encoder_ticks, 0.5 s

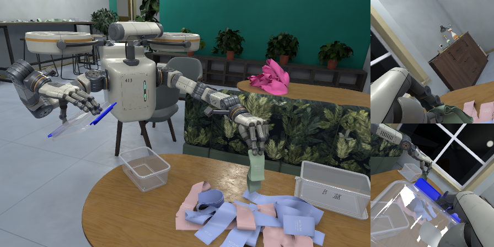R joints 61 59 -16 81 107 -87 -36, 479 -277 255, 24 35 -91, 53 74 42, 96, tips 15 -22 118, 21 113 120, 3 113 122, -12 112 120, -28 104 102. L joints 83 17 -60 31 49 -22 13, 783 188 190, 64 -6 -77, -77 7 -64, 0, tips 16 -37 125, 25 -51 126, 6 -52 126, -10 -43 56, -22 -42 51. Torso joints 267. Camera 1313 -322 566, -83 41 -39, 43 90 4
2746,2725,1868,2971,3268,1058,1638,96,15,-22,118,21,113,120,3,113,122,-12,112,120,-28,104,102,2993,2243,1371,2400,2608,1798,2196,0,16,-37,125,25,-51,126,6,-52,126,-10,-43,56,-22,-42,51,267

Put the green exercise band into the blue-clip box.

2747,2724,1867,2970,3267,1057,1638,96,12,-10,121,21,104,123,4,103,124,-11,104,122,-28,104,102,2966,2380,1385,2797,2448,1528,2443,0,21,-79,102,17,-29,115,4,-33,113,-10,-43,56,-22,-42,51,267
